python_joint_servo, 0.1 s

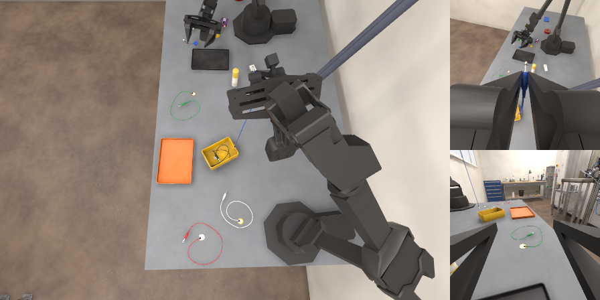R joints 4 3 150 110 76 23, 340 -262 144, 34 94 -6, 94 -34 4, 66. L joints 48 -19 75 27 77 152, 220 154 482, 12 -80 -58, -99 -14 0, 6. Camera 316 414 847, -5 -31 -95, -99 11 2
right.servo_j([0.077, 0.055, 2.616, 1.926, 1.329, 0.400])
right.gripper.move(0.066)
left.servo_j([0.840, -0.335, 1.302, 0.479, 1.342, 2.650])
left.gripper.move(0.006)

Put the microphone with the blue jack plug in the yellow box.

left.servo_j([0.850, -0.289, 1.262, 0.447, 1.319, 2.676])
left.gripper.move(0.002)
